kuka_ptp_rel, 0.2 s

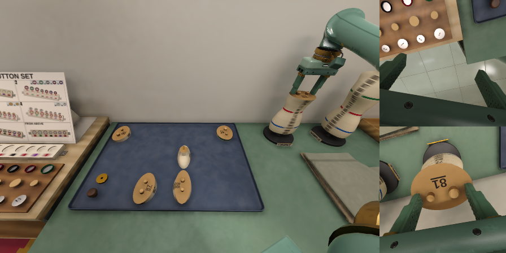R joints 126 70 -108 50 137 -124 47, 462 -654 252, 1 1 -100, 43 90 1, 68. L joints 101 58 -71 88 146 -143 34, 518 386 262, 0 0 -100, -78 -62 0, 110. Torso joints 279. Base. Camera 168 -33 521, 69 -29 -67, -39 -92 0

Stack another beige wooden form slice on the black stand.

R: PTP_REL {A1 2.58, A2 -2.06, A3 0.54, A4 -2.31, A5 2.43, A6 -5.37, A7 1.88}
L: PTP_REL {A1 -0.04, A2 0.02, A3 0.03, A4 -0.03, A5 -0.03, A6 0.01, A7 -0.06}
